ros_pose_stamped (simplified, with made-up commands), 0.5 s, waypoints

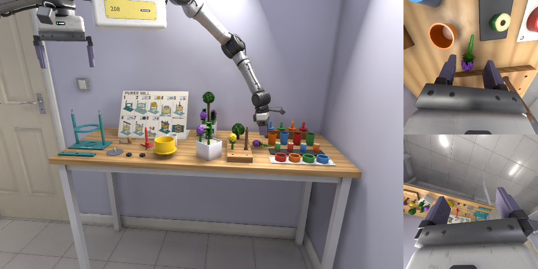R 535 -239 477, 0 0 -100, 0 -100 0, 94. L 240 616 96, 12 12 -99, 70 -72 0, 55. Base. Camera 1245 -190 503, -87 38 -32, 40 92 -1
right_pose: {position: {x: 0.5345, y: -0.2385, z: 0.4773}, orientation: {x: 1.000, y: 0.000, z: 0.000, w: 0.000}}
right_gripper: {position: 0.0940}
left_pose: {position: {x: 0.2402, y: 0.6156, z: 0.0956}, orientation: {x: -0.923, y: -0.375, z: -0.078, w: 0.031}}
left_gripper: {position: 0.0553}
base: {forward: 0.0000, left: 0.0000, turn_left: 0.000}

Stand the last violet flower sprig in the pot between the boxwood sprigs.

right_pose: {position: {x: 0.5344, y: -0.2386, z: 0.4772}, orientation: {x: 1.000, y: 0.000, z: 0.000, w: 0.000}}
left_pose: {position: {x: 0.2204, y: 0.5966, z: 0.0252}, orientation: {x: -0.923, y: -0.374, z: -0.088, w: 0.040}}
base: {forward: 0.0000, left: -0.0002, turn_left: 0.000}
